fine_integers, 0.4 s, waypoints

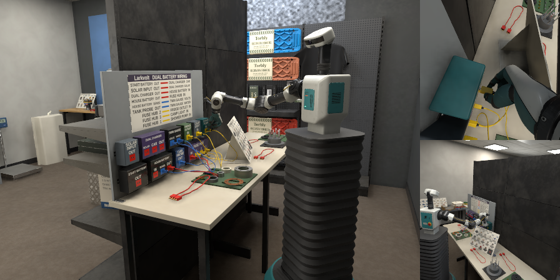R 418 -637 1066, 51 -2 -86, -72 -56 -41, 2, tips 15 36 123, 16 60 125, 7 45 63, -10 43 56, -22 42 51. Base. Camera 1055 1379 1453, -30 -93 -21, -95 31 -2
41758,-63654,106608,-24946,13319,-6927,193,1454,3595,12344,1554,6046,12484,696,4531,6256,-1001,4305,5555,-2194,4183,5053,0,0,0

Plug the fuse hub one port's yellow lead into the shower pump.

42434,-64014,106444,-24953,13263,-7066,0,2054,6195,11244,2151,3099,11092,692,4539,6258,-1033,4244,5570,-2154,4184,5045,-1,-16,3
